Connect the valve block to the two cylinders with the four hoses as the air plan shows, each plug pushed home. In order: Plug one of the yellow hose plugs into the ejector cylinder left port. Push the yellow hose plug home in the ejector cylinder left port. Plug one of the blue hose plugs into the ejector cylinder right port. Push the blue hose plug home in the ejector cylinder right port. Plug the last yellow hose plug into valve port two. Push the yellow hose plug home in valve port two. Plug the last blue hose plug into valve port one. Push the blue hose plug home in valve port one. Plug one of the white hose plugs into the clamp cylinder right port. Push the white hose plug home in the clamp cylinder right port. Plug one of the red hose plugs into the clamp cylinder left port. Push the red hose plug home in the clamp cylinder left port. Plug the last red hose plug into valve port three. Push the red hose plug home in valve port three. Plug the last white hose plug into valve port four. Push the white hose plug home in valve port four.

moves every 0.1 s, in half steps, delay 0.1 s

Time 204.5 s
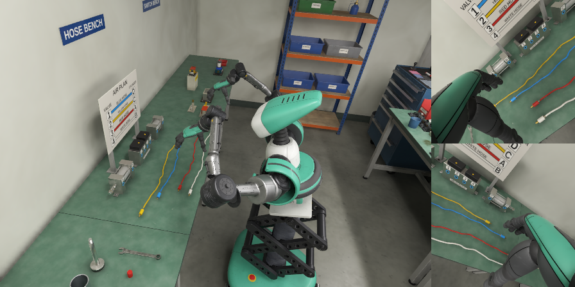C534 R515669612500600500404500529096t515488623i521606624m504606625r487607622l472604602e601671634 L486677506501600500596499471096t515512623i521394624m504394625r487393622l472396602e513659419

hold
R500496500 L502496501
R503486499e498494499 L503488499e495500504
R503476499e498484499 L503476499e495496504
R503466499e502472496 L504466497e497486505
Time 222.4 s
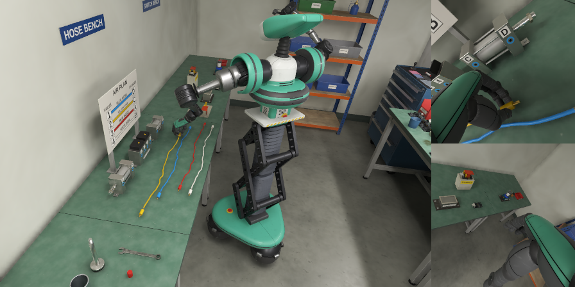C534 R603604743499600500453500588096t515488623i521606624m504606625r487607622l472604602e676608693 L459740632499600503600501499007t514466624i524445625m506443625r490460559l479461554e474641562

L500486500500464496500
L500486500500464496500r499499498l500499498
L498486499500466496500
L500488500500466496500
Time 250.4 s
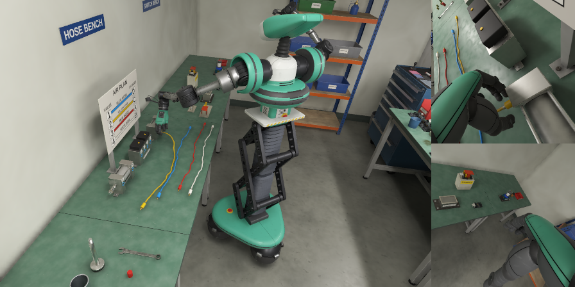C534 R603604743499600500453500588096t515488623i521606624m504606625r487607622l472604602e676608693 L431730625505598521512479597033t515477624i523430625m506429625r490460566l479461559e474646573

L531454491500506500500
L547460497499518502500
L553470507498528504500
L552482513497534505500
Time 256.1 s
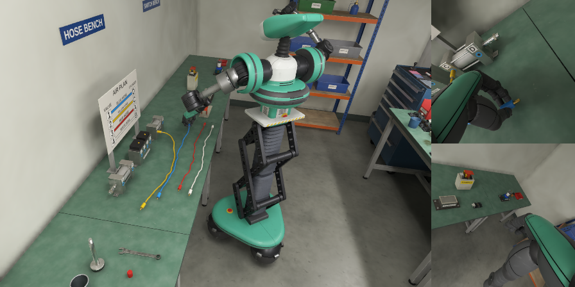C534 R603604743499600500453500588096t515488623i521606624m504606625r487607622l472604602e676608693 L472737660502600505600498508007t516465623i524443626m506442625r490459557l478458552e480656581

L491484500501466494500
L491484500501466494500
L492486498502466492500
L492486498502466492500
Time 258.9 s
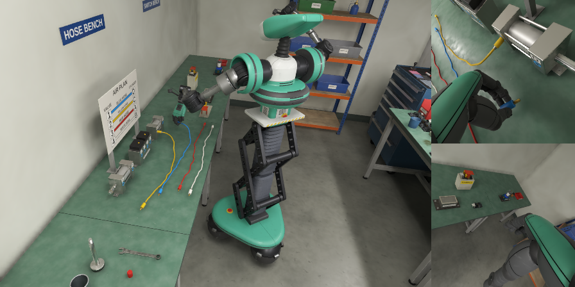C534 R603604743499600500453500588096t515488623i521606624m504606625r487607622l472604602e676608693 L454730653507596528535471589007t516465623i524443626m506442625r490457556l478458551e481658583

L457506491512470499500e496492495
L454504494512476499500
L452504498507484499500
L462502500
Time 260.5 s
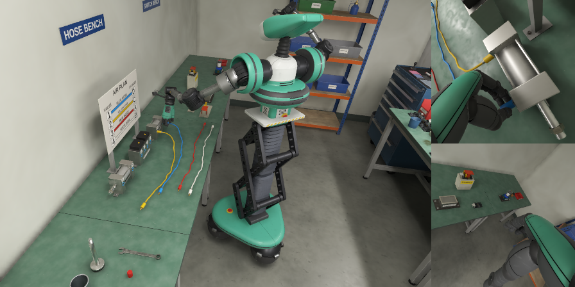C534 R603604743499600500453500588096t515488623i521606624m504606625r487607622l472604602e676608693 L435731652500592538511462592007t516465623i524443626m507442625r490457556l478458551e480656587

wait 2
L496498503
L492498503
L492498503
L489498503499500502500
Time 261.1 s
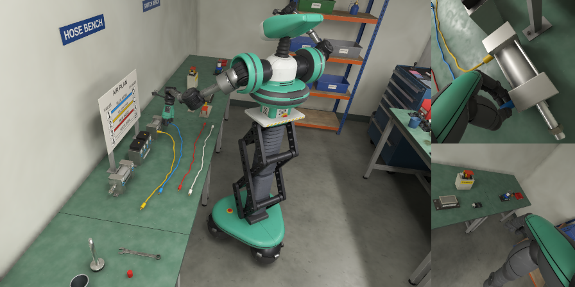C534 R603604743499600500453500588096t515488623i521606624m504606625r487607622l472604602e676608693 L435731652500592538511462592007t515465623i524443626m506442625r490457556l478458551e480656587

L487498504
L489498503
hold
L492498503
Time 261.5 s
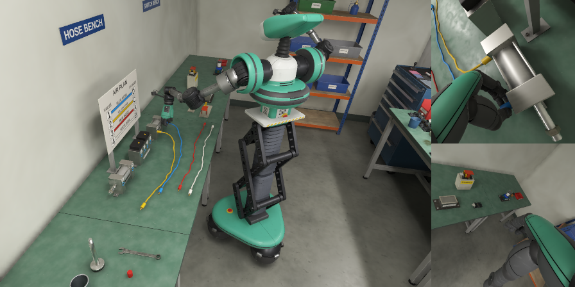C534 R603604743499600500453500588096t515488623i521606624m504606625r487607622l472604602e676608693 L434731652500593537511463592007t515464623i524443626m506442625r490457556l478458551e480656589

hold
hold
L496498503t507458476i495526487m498522486
L499498502500500500500t502484494i498509496m499508496
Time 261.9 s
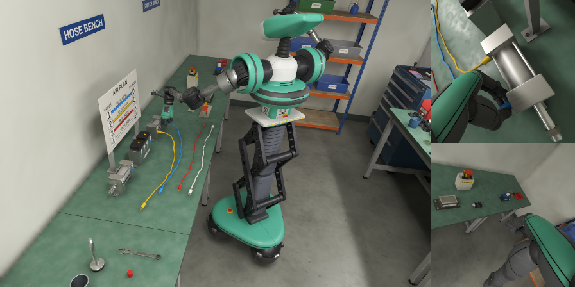C534 R603604743499600500453500588096t515488623i521606624m504606625r487607622l472604602e676608693 L434731652500593538511463592007t515465623i524443626m506442625r490457556l478458551e480656589

L500498500t500501500i500499500m500499500
L502500501t500501500m500499500
L503500499501500498500t500501500i500499500m500499500
L504500500500502496500t500501500i500498500m500499500
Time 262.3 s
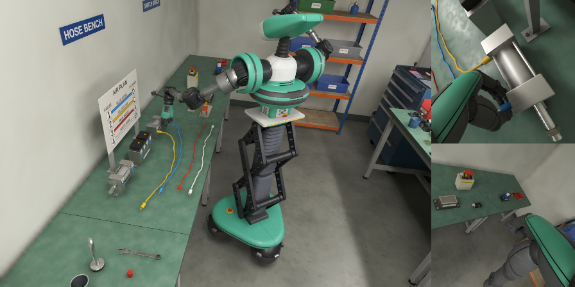C534 R603604743500600500453500588096t515488623i521606624m504606625r487607622l472604602e676608693 L434731652500593537511463592012t515467624i524440626m506440625r490457556l478458551e480656588

L509502500499504493500t500505499i500495499m500495499r500501501l500501501
L515504501500504491500t500505500i500494499m500494499r500500503
L512504499t500503501i500497500r500501504l501502505
L504502497499502497500t500500501m500500501r500503504l501501504
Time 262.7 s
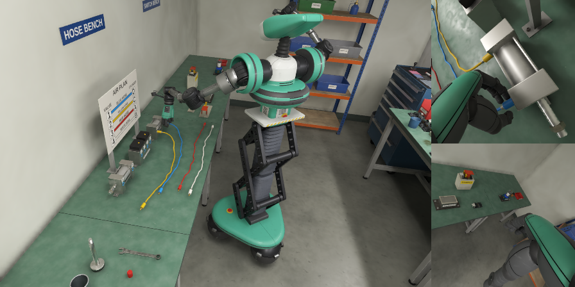C534 R603604743499600500453500588096t515488623i521606624m504606625r487607622l472604602e676608693 L436732652506592538511462592021t515471623i524435625m506435625r490457558l478459552e480656589

Li500501500r500502506
Ll500500502
Lt500497500i500504500m500503500r500500504l500501504
L498500499t500495500i500505500m500506500
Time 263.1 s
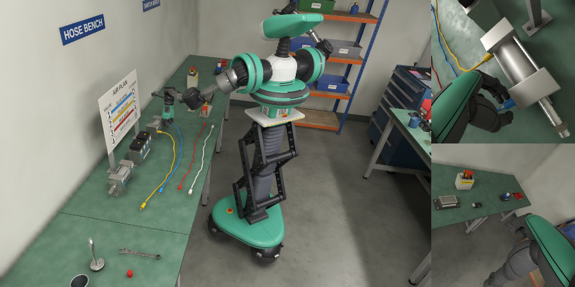C534 R603604743499600500453500588096t515488623i521606624m504606625r487607622l472604602e676608693 L437732652506593537512462592020t515471624i523436625m506435626r490460564l478460556e480656589

L498500499500498500500i500505500
L498500499t500496500i500506500m500506500l501500501
Lt500501500i500501500m500506500
Lm500506500
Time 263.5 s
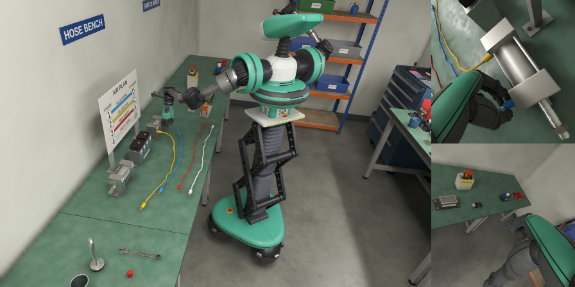C534 R603604743499600500453500588096t515488623i521606624m504606625r487607622l472604602e676608693 L436732652506593537511462592011t515467625i524441626m506442626r490460566l479461559e481656589

L499500502m500506499
L498498504m500507499
L496496507499502497500m500507499
L494496508m500507499
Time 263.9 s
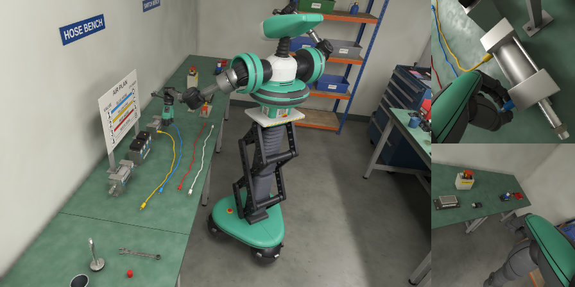C534 R603604743499600500453500588096t515488623i521606624m504606625r487607622l472604602e676608693 L436732652507593537511462592011t515470625i524441626m507447627r490460566l479461559e481656589

L489498508500500500500t502475491i498512495m498512492r500500499l500499499
L485498508t506455476i496523490m497523484r500500497l500500498
L482496509t510444459i494531483m497530476l501500497
L480496508t511446460r500500497l501500497
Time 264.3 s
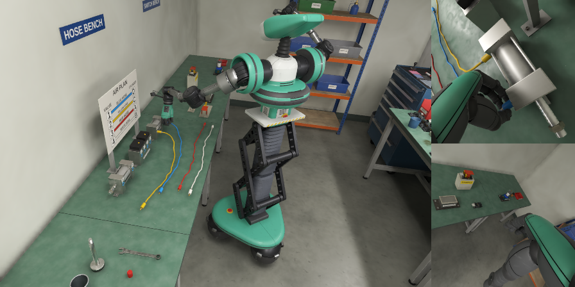C534 R604604743499600500453500588096t515488623i521606624m504606625r487607622l472604602e676608693 L436732653508593536511463592005t514465624i522442625m505449626r490460564l479461558e481655592

L474496507r500500497
L472496510i494533482m497530477r500500497l500500498
L475496510t511448460m497531477r500500497l500500498
L472494510r500500497l500500498
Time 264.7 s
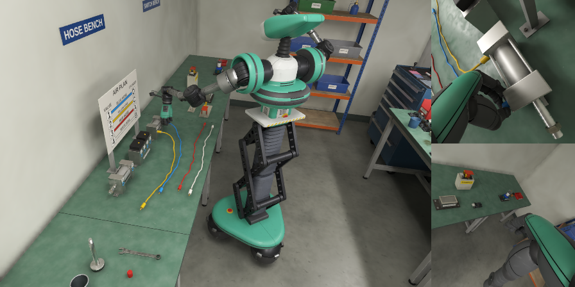C534 R604604742499600500453500588096t515488623i521606624m504606625r487607622l472604602e676608693 L434732653509593536511463592003t514463623i524441626m506448626r490460561l479461555e481655594

L467494512
L463494515r500499498l500499498
L495506502500500500500
L495506502
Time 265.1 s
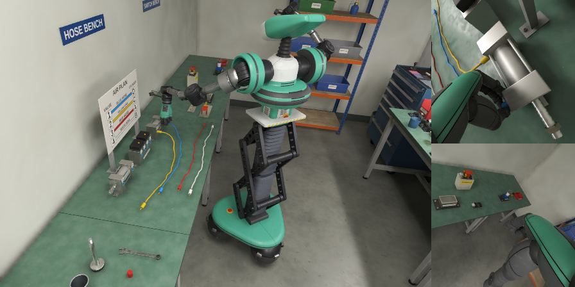C534 R605604742499600500453499588096t515488623i521606624m504606625r487607622l472604602e676608693 L434732653509593535511464593003t514463623i523440626m506448626r491460558l479460552e481654597

Li493534481r499499499l500499499
hold
hold
Lt511447460m496531477r500498499l500499499
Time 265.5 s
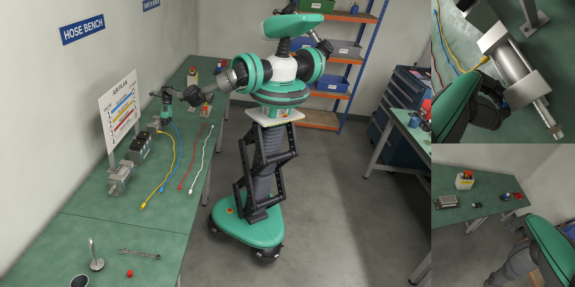C534 R604604743499600500453500588096t515488623i521606624m504606625r487607622l472604602e675608693 L434732653510593535511464593003t514463623i524441626m506449626r490459557l478459551e481655595

L491504504
L500504504
L505504503
L508504502
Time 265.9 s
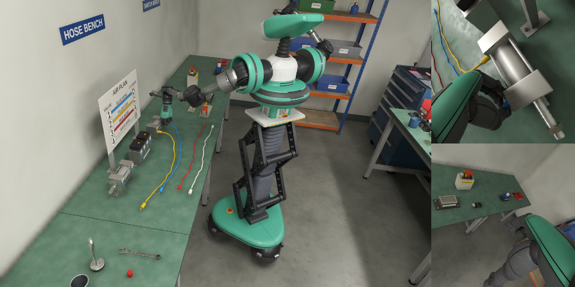C534 R603604743499600500453500588096t515488623i521606624m504606625r487607622l472604602e676608693 L435732653509593535511464593003t515464623i525441626m506450626r490457556l478458550e481655594

hold
L505504503
hold
hold
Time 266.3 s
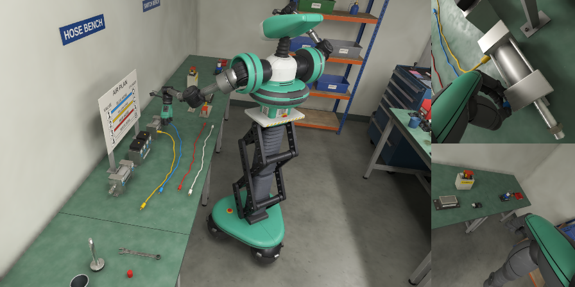C534 R603604743500600500453500588096t515488623i521606624m504606625r487607622l472604602e676608693 L435732653509593535511464593003t515464623i525442626m507450626r490457556l478458550e481655593

hold
Rr500498500
Ri501500500m501500500r500475500l501490505
Ri502500500m502500500r501445484l504460505
Ri502500500r502441458l507438483
